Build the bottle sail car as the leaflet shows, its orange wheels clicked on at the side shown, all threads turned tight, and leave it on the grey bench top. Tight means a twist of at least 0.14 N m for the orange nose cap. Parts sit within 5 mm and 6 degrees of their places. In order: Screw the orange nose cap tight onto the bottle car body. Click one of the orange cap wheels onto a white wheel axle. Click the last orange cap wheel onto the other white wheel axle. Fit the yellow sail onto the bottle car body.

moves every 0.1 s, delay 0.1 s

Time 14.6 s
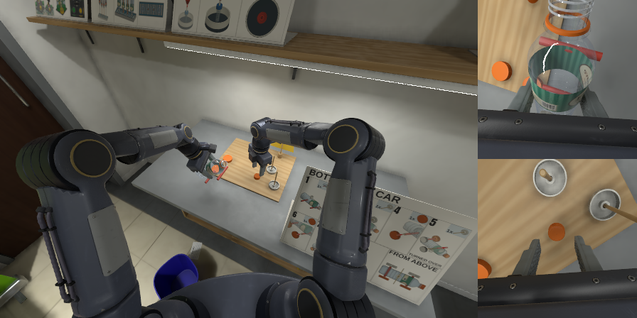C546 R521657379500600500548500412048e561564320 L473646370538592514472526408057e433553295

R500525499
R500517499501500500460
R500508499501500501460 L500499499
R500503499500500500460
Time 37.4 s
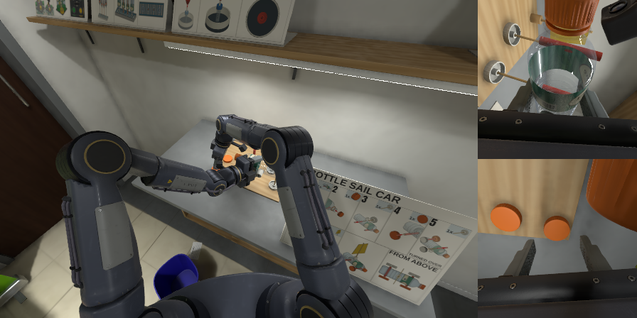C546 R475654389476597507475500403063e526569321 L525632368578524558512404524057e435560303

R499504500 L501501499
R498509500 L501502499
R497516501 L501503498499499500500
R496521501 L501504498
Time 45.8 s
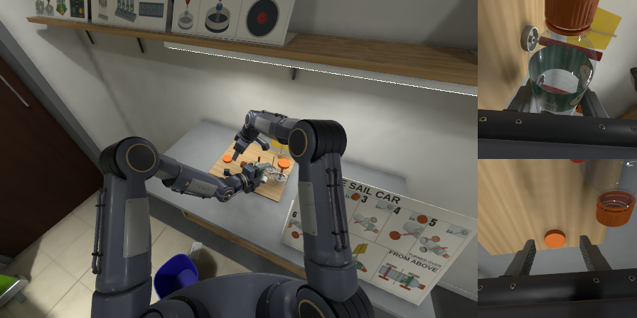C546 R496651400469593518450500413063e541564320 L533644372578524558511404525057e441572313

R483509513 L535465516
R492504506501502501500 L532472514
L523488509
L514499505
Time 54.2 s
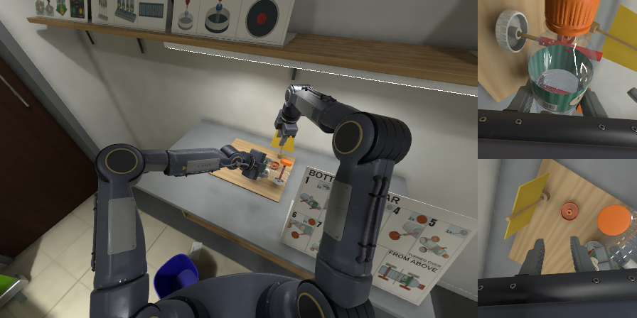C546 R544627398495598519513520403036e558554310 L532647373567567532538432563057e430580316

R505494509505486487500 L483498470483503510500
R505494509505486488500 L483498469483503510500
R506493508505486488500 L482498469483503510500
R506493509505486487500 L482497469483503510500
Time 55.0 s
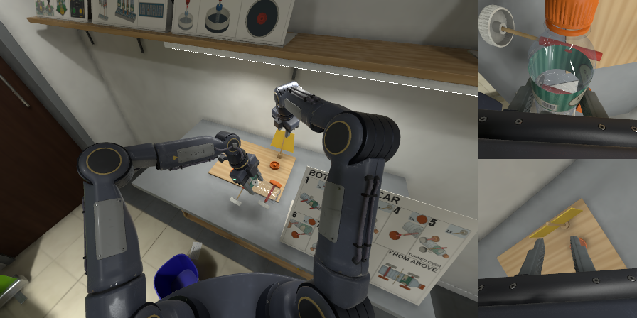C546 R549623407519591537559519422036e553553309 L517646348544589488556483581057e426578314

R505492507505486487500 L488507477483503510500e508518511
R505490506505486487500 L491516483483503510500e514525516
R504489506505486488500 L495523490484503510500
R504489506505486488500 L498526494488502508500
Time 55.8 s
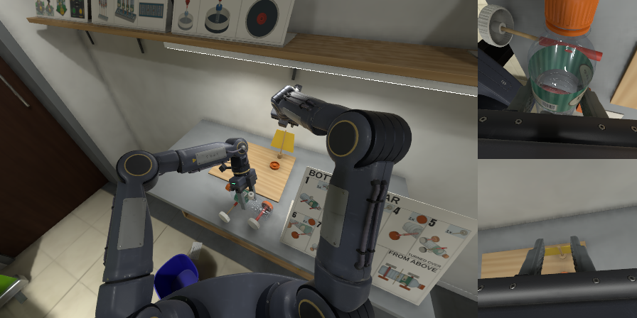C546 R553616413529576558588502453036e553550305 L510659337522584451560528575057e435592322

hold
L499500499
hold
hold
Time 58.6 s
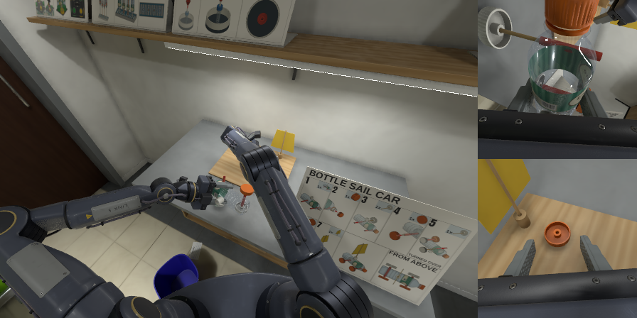C546 R536659397578563499498500400063e514592329 L490644341583548529534416542057e376601284

R501499499 L489509506514499489500
L492516505511500492500
L495521504507500495500
L499523501503500497500
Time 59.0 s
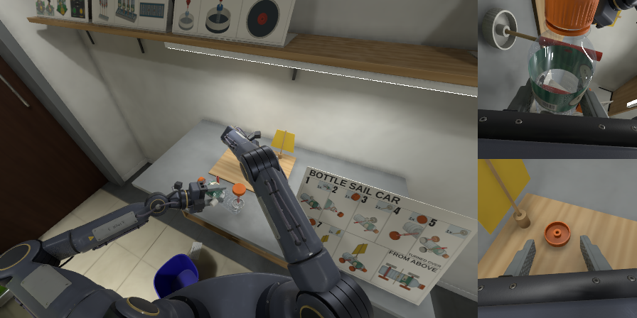C546 R536659397578563499498500400063e514592329 L485649343589528537520405525057e371629275

L500521499
L501517498
L501511499
L501505500
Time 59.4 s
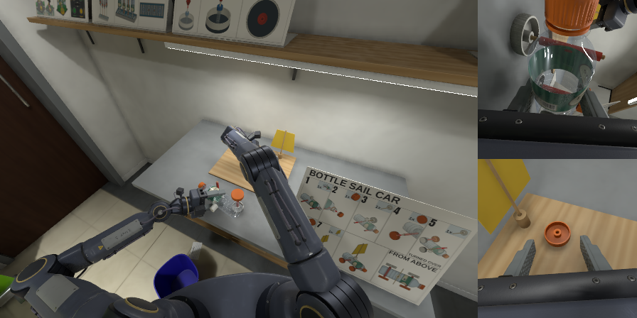C546 R536659397578563499498500400063e514592329 L485658344589525538517404522057e372642271

hold
hold
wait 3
R502499499 L502499499
hold
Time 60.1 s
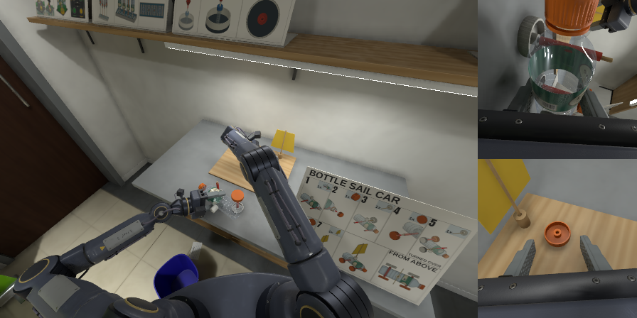C546 R536659397578563499498500400063e514592329 L485659344589525538517404522057e373643271

hold
R501500499 L501500499
hold
R502500499
R505503499
R510506498
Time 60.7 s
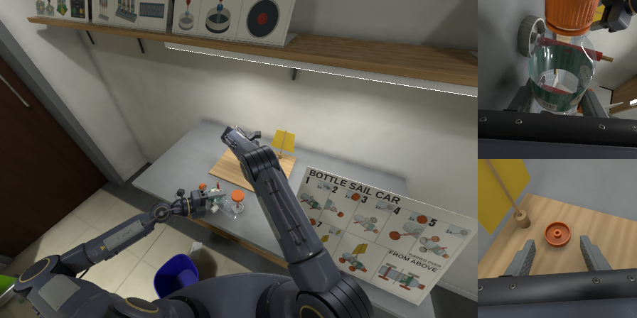C546 R536659397578563499498500400063e514592329 L485659344589525538517404522057e373643272

R517512498
R521516499500500500500
R519514499
R514510498500500500460
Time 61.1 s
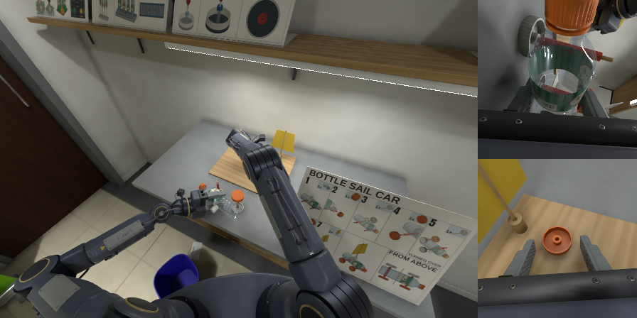C546 R542664397578563499498500400063e517592330 L485659344589525538517404522057e373643272

R508505499500500500460
R504502499500500500460
R502500499500500500460
R501500499500500500490
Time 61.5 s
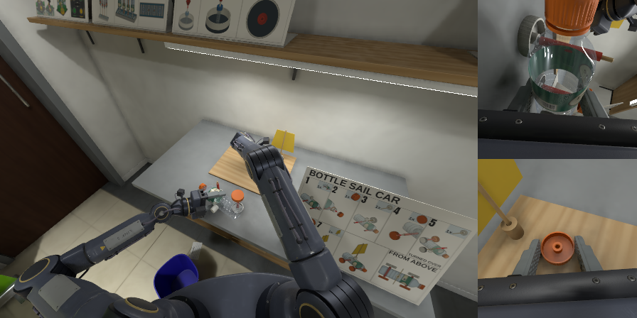C546 R546667397578563498498500400047e518593331 L485659344589525538517404522057e373643272

R501500499500500500490
R501500499500500500490
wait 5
R501495498500500501500
R501489497500500503500
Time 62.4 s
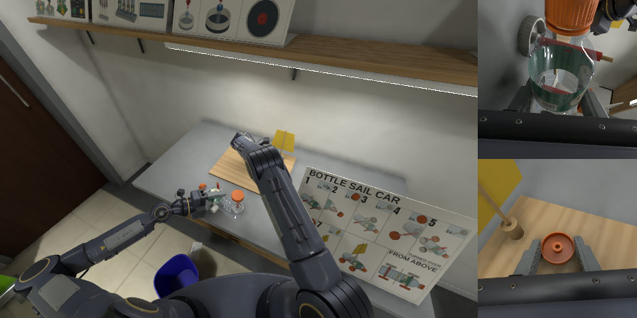C546 R546667397578563498498500400046e518593331 L485659344589525538517404522057e373643272

R501482493501500507500
R501479487502501511500
R501479480502501515500
R501481475501501517500
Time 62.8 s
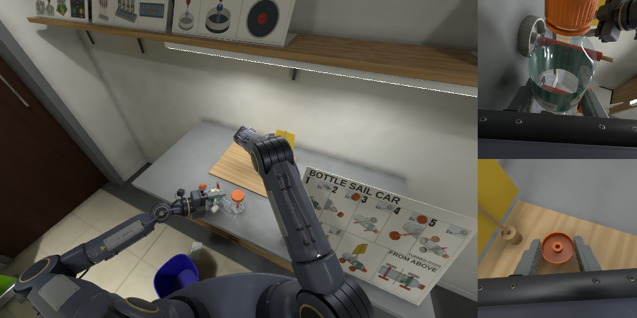C546 R546660393570572499497501400046e521582328 L485659344589525537517404522057e373643272

R501481473501502519500
R501481474501502519500
R502481476502502519500e539465477
R502481479502501519500
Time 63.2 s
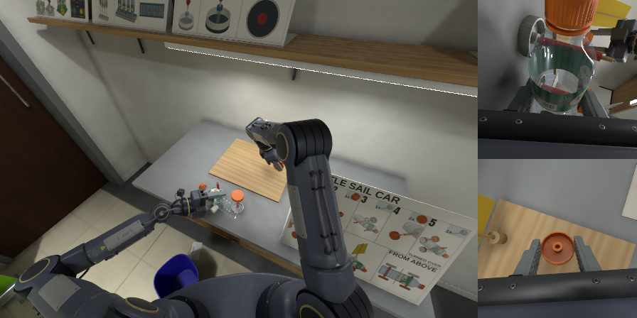C546 R547652383548588499495502400046e533563318 L485659344589525537517404522057e373643272

R506481489501501518500
R510481499501501519500
R514482510501502519500
R515482516502502519500
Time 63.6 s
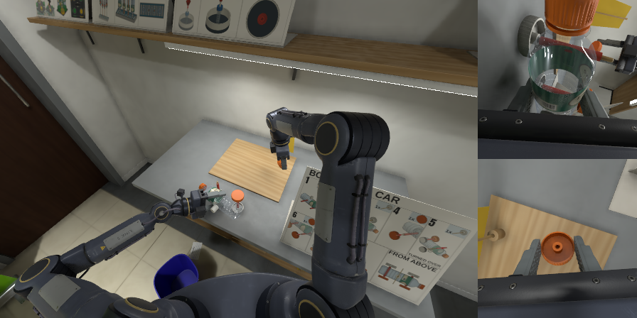C546 R549644380522598501493503400046e549553310 L485659344589525538517404522057e373643272

R515482518502501519500
R514484516502501518500
R511493513502501518500
R506505510502501519500
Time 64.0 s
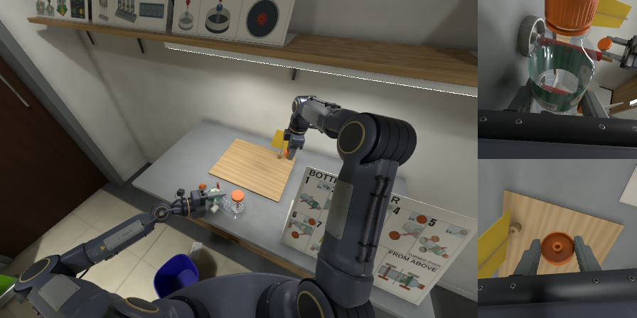C546 R555637388495600503490503401046e561555310 L485659344589525538517404522057e372643272

R501518505502501519500
R498526502502501518500
R496531499502501519500
R496530499502502519500
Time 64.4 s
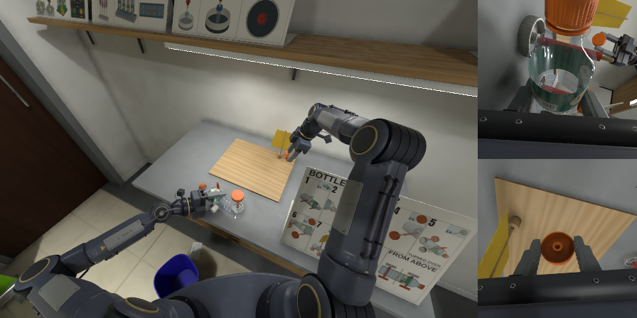C546 R555646390468595505488502401046e571560313 L485659344589525538517404522057e372643272

R496531499502502519500
R496529500502501517500
R497527499501501515500
R498519499501501511500
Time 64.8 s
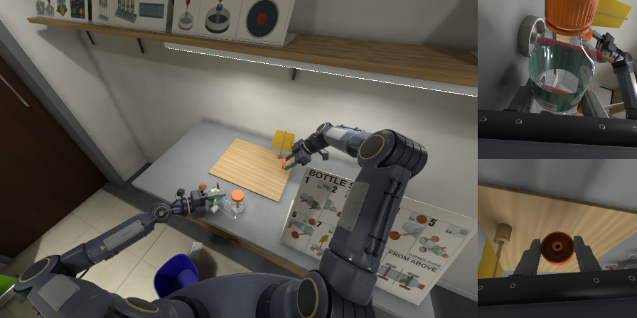C546 R553659390444583508486500401046e581570316 L485659344589525538517404522057e372643272

R499511499501501506500
R499503499
hold
hold
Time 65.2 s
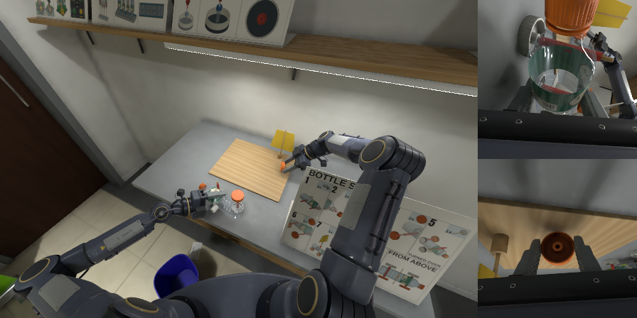C546 R553663390438578510485500401046e586575318 L485659344589525538517404522057e372643272

hold
hold
hold
R499499499
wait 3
R500500499
R500501499500499500500
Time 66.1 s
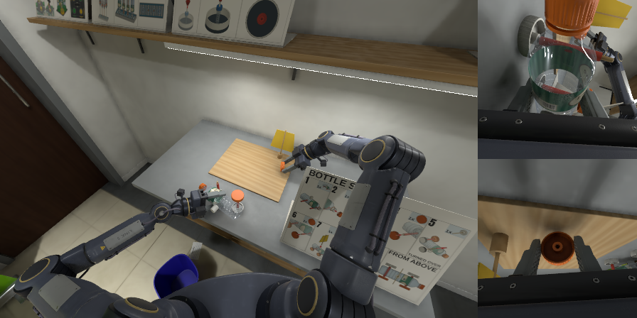C546 R553663390438578510485500401046e586575318 L485659344589525538517404522057e372643272

R501502499
R501503499
R501503499
R500503499500500500520
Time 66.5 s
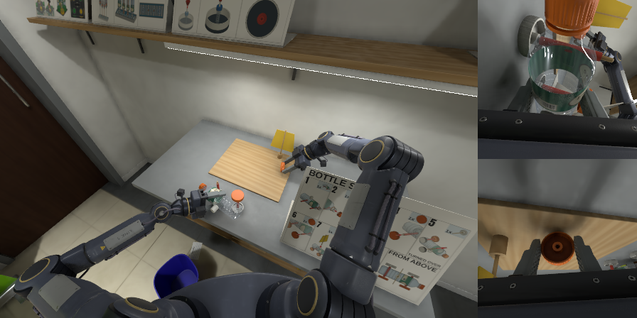C546 R553664390438578509486500401046e586576318 L485659344589525538517404522057e372643272

hold
hold
hold
hold
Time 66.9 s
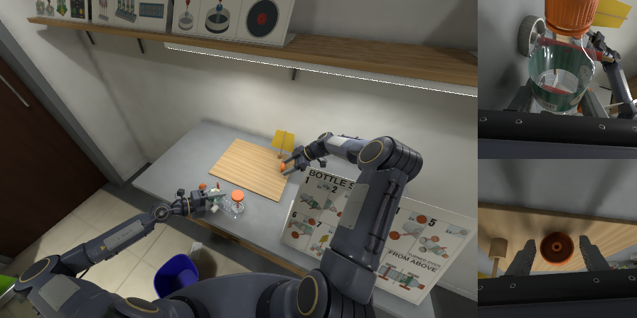C546 R553665390438578509486500401066e586576319 L485659344589525538517404522057e372643272

hold
R500499499500500498500
R500499499499500495500
R499500499498500490500
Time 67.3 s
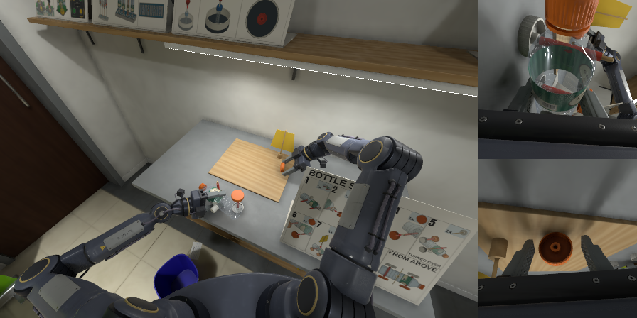C546 R553665390439579509486500401066e585576319 L485659344589525538517404522057e372643272

R499500499498500486500
R499499499498500483500
R500499499497500482500
R500499499497500481500
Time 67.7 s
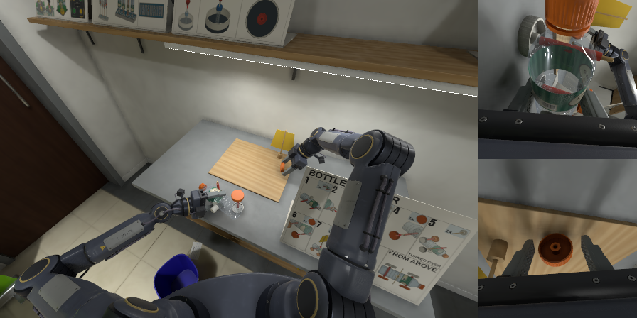C546 R553665390455589507486500401066e578571319 L485659344589525538517404522057e372643272

R500499500497500481500
R500499500497500482500
R500499499498500482500
R500499499498500481500
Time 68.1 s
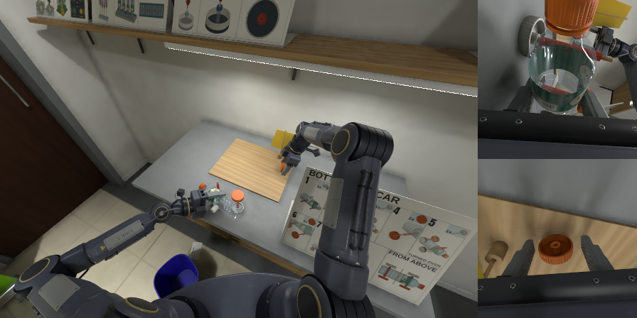C546 R553665390480598502485499401066e565567321 L485659344589525538517404522057e372643272

R500499499497500481500
R500499499497500482500
R500499499497500482500
R500499499497500482500
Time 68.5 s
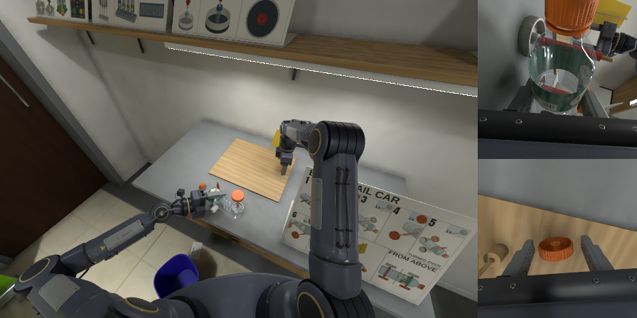C546 R553665390508600498485500401066e551567323 L485659344589525538517404522057e372643272

R500499500497500482500
R500499500497500481500e472514507
R500499499497500481500
R500499499497499482500
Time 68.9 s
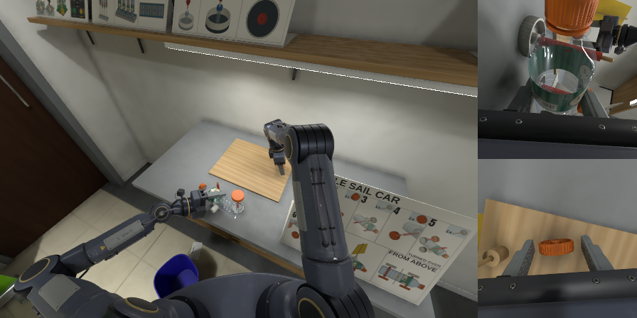C546 R553665390534594494485499401066e539571325 L485659344589525538517404522057e373643272

R501498499498499482500
R500499499498500482500
R500499500497500482500
R500499500497500482500
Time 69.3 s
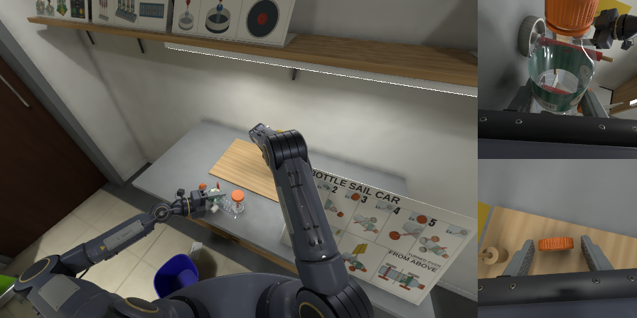C546 R553665390558581491485500401066e527578327 L485659344589525538517404522057e373643272

R500499500497500482500
R499498499498500484500
R500499499498500488500
R501499499499500493500
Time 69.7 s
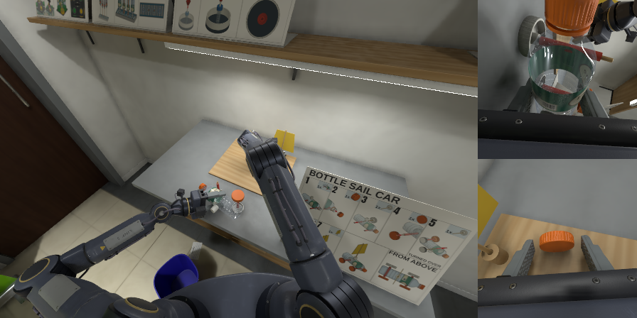C546 R552664390577563488485499401066e517589329 L485659344589525538517404522057e373643272

hold
hold
R501499499
hold
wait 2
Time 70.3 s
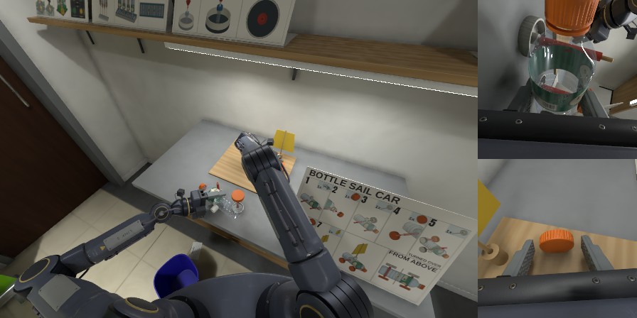C546 R552664391580558488485499401066e515592329 L485659344589525538517404522057e373643272

R502499499
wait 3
R501500499500500500460
R501500499500500500460
R501500499500500500460
hold
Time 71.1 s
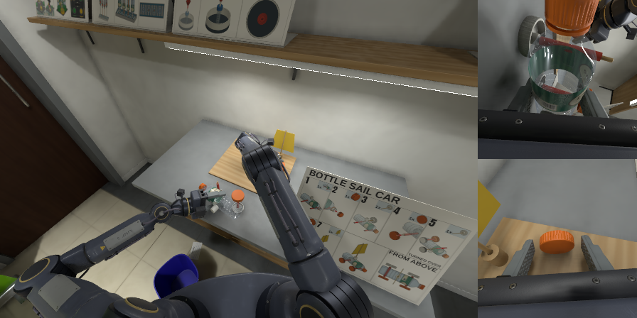C546 R553664391580558488485499401066e516592330 L485659344589525538517404522057e373643272

R500499499500500500460
R500499499500500500460
R501499499501500500490
R501499499501500500490
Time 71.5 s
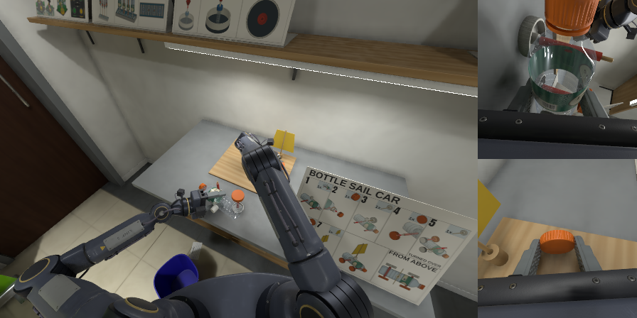C546 R552664391580558488485499401047e515592330 L485659344589525538517404522057e373643272

R501499499500500500490
hold
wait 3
R500495498500500501500 L501499499501500500500
R497490497500499503500 L501500500
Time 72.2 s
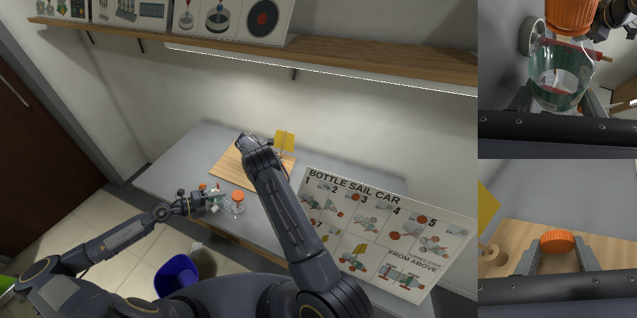C546 R553664391580558488485499401047e515592329 L485659344589525538517404522057e373643272

R491486495499497506500
R485484492498496510500
R480485489496495514500 L500499499501500501500
R477487488496494516500
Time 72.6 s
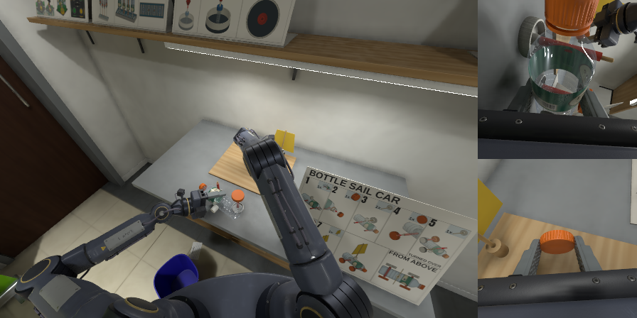C546 R548658388574567490490496401047e516584326 L485659344589524538517404521057e373644271

R475489488496494517500
R474489487496494517500
R474488486496493518500
R475488486496493517500
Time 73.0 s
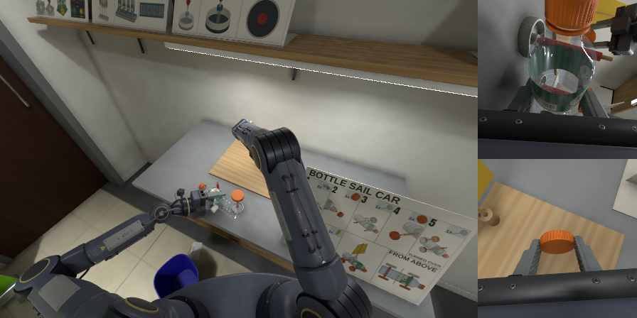C546 R536654383556582492502488401047e521571321 L485659344589525538518404521057e373643272

R474487487496494517500
R474487487495494517500
R474487486495494518500
R474487486496494518500
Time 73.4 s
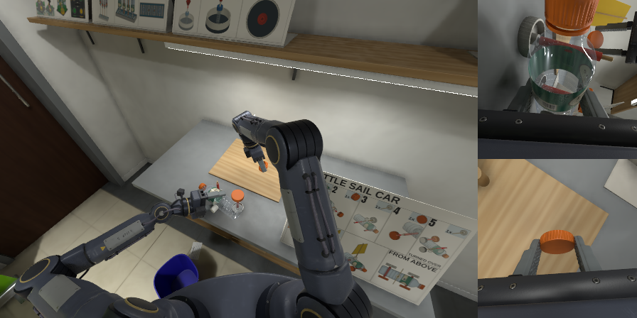C546 R525648378535593490515484402047e528562316 L485659344589525538518404521057e373644272

R473487486496494517500
R473487485496493517500
R473489486496493517500
R472491486496493518500
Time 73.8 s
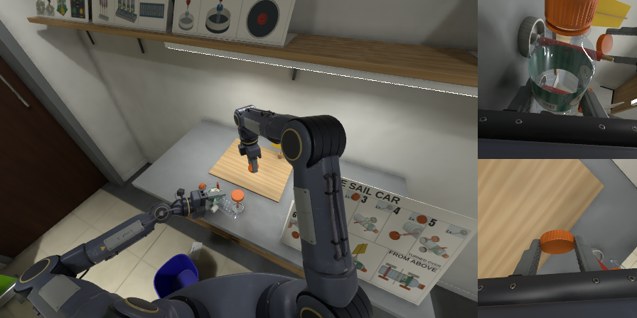C546 R513643372512598487529484406047e535557313 L485659344589525538518404521057e373643272

R470495486495494518500
R470497485495494517500
R470499485496493517500
R470499485496493518500
